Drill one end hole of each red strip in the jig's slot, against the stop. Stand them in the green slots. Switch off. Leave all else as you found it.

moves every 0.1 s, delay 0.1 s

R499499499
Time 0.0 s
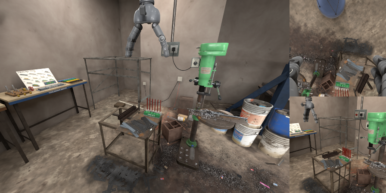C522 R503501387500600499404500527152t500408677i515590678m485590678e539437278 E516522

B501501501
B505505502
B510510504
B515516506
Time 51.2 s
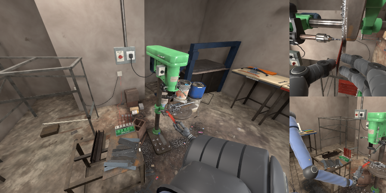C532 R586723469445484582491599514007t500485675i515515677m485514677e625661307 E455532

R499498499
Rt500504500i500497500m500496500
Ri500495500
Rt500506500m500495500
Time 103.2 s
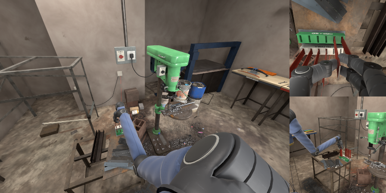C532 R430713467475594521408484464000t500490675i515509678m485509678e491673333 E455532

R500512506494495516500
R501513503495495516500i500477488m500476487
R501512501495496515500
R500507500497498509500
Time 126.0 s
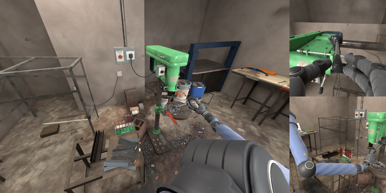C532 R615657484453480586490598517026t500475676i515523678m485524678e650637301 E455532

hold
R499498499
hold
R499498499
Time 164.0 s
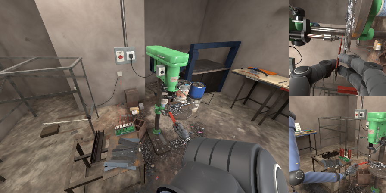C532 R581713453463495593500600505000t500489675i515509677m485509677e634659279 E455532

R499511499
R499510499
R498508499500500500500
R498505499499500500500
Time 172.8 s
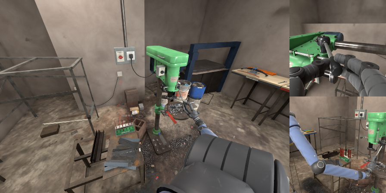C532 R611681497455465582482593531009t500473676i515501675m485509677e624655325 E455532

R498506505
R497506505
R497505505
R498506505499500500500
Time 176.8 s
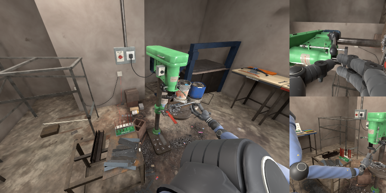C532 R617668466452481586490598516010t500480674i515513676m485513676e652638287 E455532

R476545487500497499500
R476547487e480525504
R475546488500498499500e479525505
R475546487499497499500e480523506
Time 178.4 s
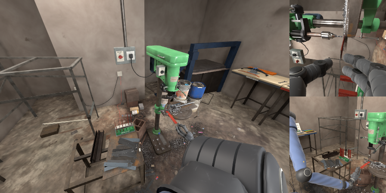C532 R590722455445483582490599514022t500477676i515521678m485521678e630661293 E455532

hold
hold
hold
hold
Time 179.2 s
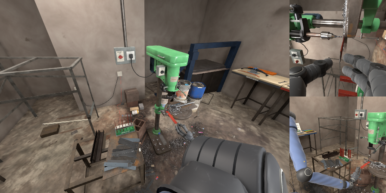C532 R589722458445483582490599514019t500478676i515520678m485520678e628662297 E455532

R492499519t500502500i500498500m500498500
R492498519t500510497i500492498m500492498
R494498516t500496503i500503502m500502502
R495497512
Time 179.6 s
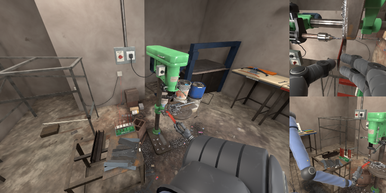C532 R586723466445483582491599514005t500486674i515513676m485514676e625662304 E455532

R497499506
hold
Rt500499500i500501500
Rt500505500i500495500m500496500
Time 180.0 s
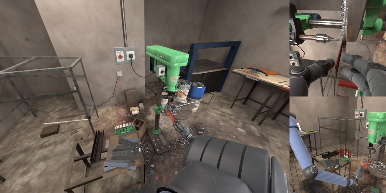C532 R585723469445483582491599514013t500481677i515517678m485517678e624662306 E455532

Rt500506500m500495500
R500498499i500495500m500495500
Rt500506500i500494500m500495500
Rt500506500i500495500m500495500
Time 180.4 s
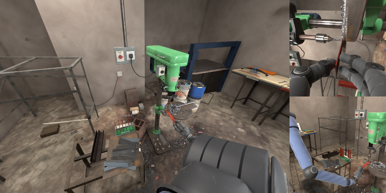C532 R585723469445484582491599514003t500487677i515512678m485513678e624662306 E455532

Rt500501500i500498500m500495500
Rt500507497i500495498m500496498
Rt500518490i500486493m500487493
Rt500528484i500478489m500480489
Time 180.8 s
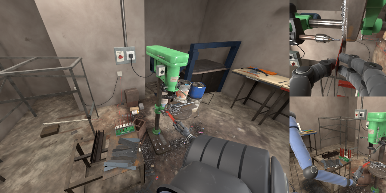C532 R585723469445484582491599514000t500489677i515511679m485510678e624662306 E455532

Rt500529483i500477488m500478489
R501498496t500529483i500477488
R502497491
R505496484500500500500
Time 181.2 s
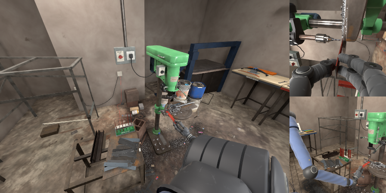C532 R586723468445484582491599514000t500490676i515510678m485509677e625662304 E455532

R508495476499500499500m500478489
R509493469e513496474
R511492463500500500500e513496468
R505491461498500502500e513495466
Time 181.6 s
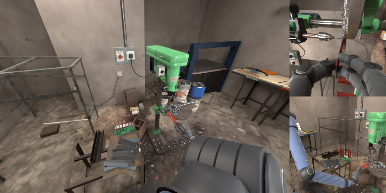C532 R589721458445486582493599512000t500490676i515509678m485509677e632659292 E455532

R495490463496500503500e513493467
R479489470493500505500e510494470
R464488478489500507500e506496475
R453486484486501509500
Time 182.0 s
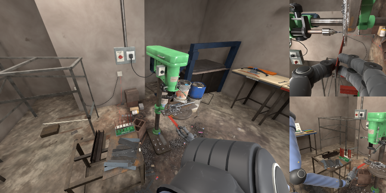C532 R584718444446491584488599502000t500490676i515509678m485509677e638655278 E455532

R449486488485502509500
R449489493485503509500
R450490500485504508500
R452491505484505508500
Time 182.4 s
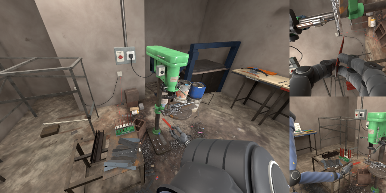C532 R564713440450504587474595481000t500490676i515509678m485509677e637657273 E455532

R454492508484506508500
R455492510485507507500
R454492510485507507500e477520513
R454492510484507507500e475521516
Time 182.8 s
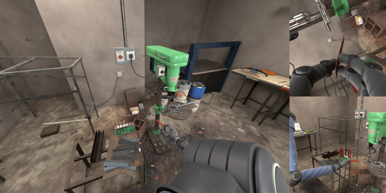C532 R545711444458520588462585463000t500490676i515509678m485510677e630664276 E455532

R455492510484508507500e474520520
R455492511484508507500e473519525
R455492511484507507500e471519528
R456492510484507507500
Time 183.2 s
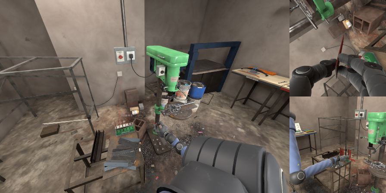C532 R526709448465537586448569449000t500490676i515509678m485510677e618672285 E455532

R456491510484507507500
R456491511485508507500
R455491511484508507500
R455492511484507508500e451517534
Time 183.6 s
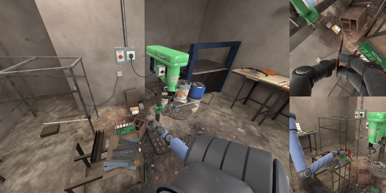C532 R507707453470553579436550442000t500490676i515509678m485510677e602680299 E455532

R456491511484507508500e443517532
R457492510484507507500e436517530
R458491510484507507500e428516529
R457492510485507507500e419514526
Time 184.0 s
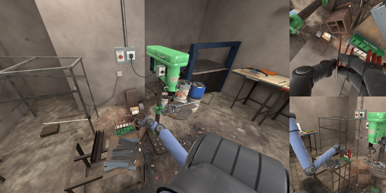C532 R489705457471567568425529440000t500490676i515509678m485510677e576687311 E455532

R456492510485508507500e412510523
R455495507486509507500
R456498503489509508500
R458501499492511508500
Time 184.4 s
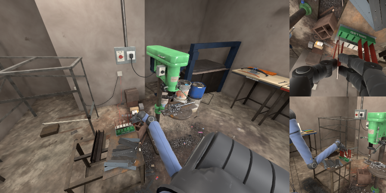C532 R470704461471577557416508446000t500490676i515509678m485510678e544689318 E455532

R461503495495512507500
R468504494498511506500
R476504494500508505500
R486501496500505503500
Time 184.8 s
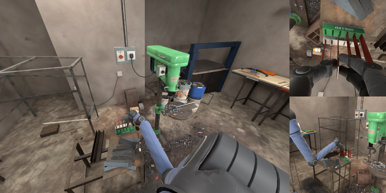C532 R455706460472578556408496460000t500491676i515509678m485510678e542689320 E455532

hold
hold
hold
hold
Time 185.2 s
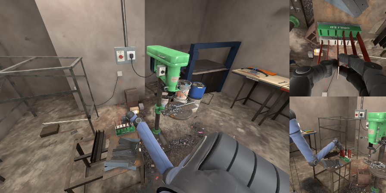C532 R453707459473578556407494463000t500491676i515509678m485510678e542689321 E455532

hold
hold
hold
hold
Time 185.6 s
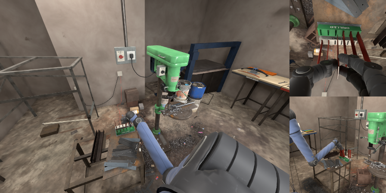C532 R453707459473578556407494463000t500491676i515509678m485510678e542689321 E455532

hold
hold
hold
hold
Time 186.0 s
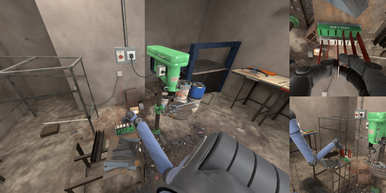C532 R453707459473578556407494463000t500491676i515509678m485510678e542689321 E455532

hold
hold
hold
hold
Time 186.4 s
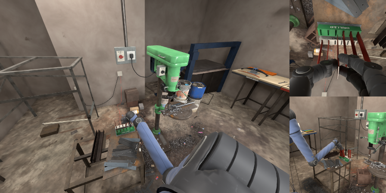C532 R453707459473578556407494463000t500491676i515509678m485510678e542689321 E455532

hold
hold
hold
R501500500501501500500
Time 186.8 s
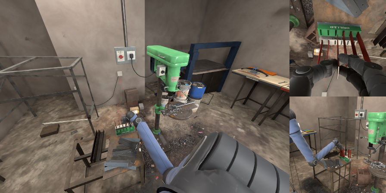C532 R453707459473578556407494463000t500491676i515509678m485510678e542689321 E455532

R501502502501502501500
R501504503500502501500
R502504503500502501500
R502504502500502501500
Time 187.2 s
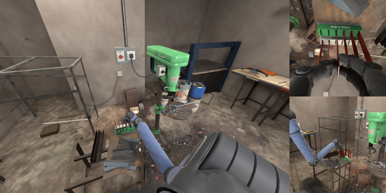C532 R453709461473578557407494465000t500491676i515509678m485510678e544688322 E455532

R501504501500502501500
R500504500
R500505500t500527484m500477488
R500506499
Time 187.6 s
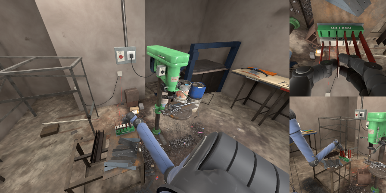C532 R453711462474578557406493467000t500491676i515509678m485510678e545688322 E455532

R500506498
R500503498
hold
hold
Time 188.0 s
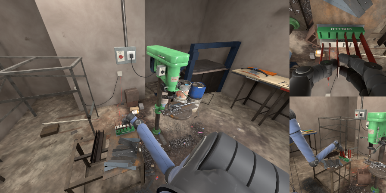C532 R453714462474578557406493467000t500491676i515509678m485510678e546688322 E455532

hold
hold
hold
R500498498
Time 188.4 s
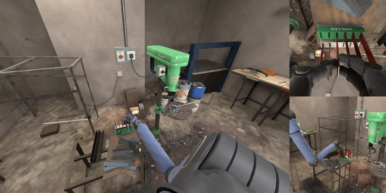C532 R453714462474578557406493467000t500491676i515509678m485510678e546688322 E455532

R502497497499500499500
R503495496497500499500
R501493499493500497500
R496491505490500495500
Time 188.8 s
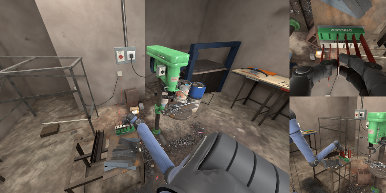C532 R454713461475580554406492467000t500491676i515509678m485510678e540688321 E455532

R491490514487499493500
R488492520485499492500
R487495523483499493500
R489497523483499496500
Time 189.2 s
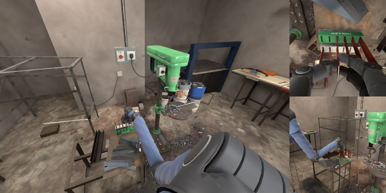C532 R451712467482591538406495467000t500491676i515509678m485510677e517680334 E455532

R492501519486497504500
R497505513490495511500
R499507506493496512500
R500505504495497510500
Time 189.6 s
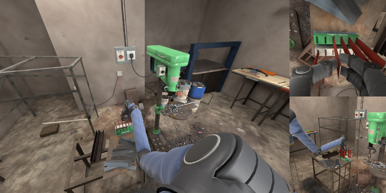C532 R448714474473594519409481464000t500491675i515510678m485510677e497671341 E455532

R501505503497498509500t500526486i500476488m500476488
R501506502497497509500
R501508502496496512500
R502508502495496515500
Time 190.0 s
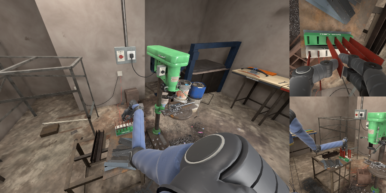C532 R448717476459590512414466461000t500491675i515510678m485511678e489666344 E455532

R500505500497498510500
R499500498499499504500t500525487i500475487m500474486
hold
hold
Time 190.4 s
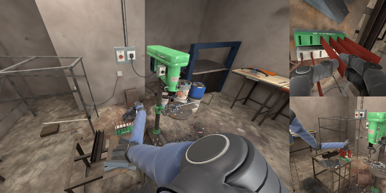C532 R448719476448585507421454460000t500492675i515511679m485512679e485662346 E455532

hold
hold
hold
R500498499
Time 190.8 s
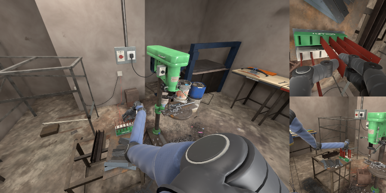C532 R447719476448585507420455460000t500492675i515511679m485512679e485662346 E455532

hold
Rt500524487i500474486m500473485
hold
hold
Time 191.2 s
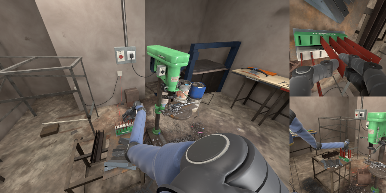C532 R448719476448585507420455460000t500492675i515510678m485511679e485662346 E455532

hold
R500497499
hold
hold
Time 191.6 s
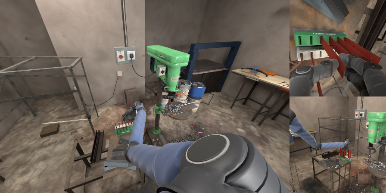C532 R448719476448585507420455460000t500492675i515510678m485511679e485662346 E455532

R500498498500500500500t500512495i500486494m500485494
Rt500499500i500499500m500499500
Rt500498500i500501500m500501500
Rt500497500i500502500m500502500
